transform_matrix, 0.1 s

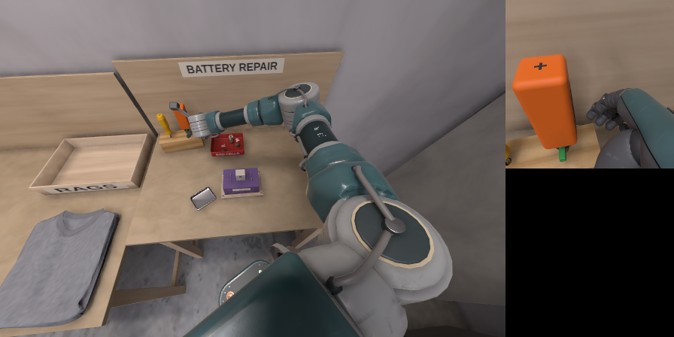R 732 -148 118, 48 38 -79, 62 -79 0, 72, tips 15 4 124, 21 90 125, 4 90 125, -13 91 122, -28 92 108. Base. Head -35 56. Camera 114 -44 650, 46 -31 -83, -57 -82 0
matrix: 0.623 0.616 0.483 0.732 0.486 -0.788 0.378 -0.148 0.613 -0.001 -0.790 0.118; gripper: 0.072; thumb: 0.015 0.004 0.124; index: 0.021 0.090 0.125; middle: 0.004 0.090 0.125; ring: -0.013 0.091 0.122; little: -0.028 0.092 0.108
base: 0.000 0.000 0.000
head: -0.604 0.979

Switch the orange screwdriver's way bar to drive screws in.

matrix: 0.617 0.594 0.516 0.747 0.455 -0.804 0.383 -0.146 0.642 -0.001 -0.767 0.117; thumb: 0.015 0.003 0.124
head: -0.601 0.978
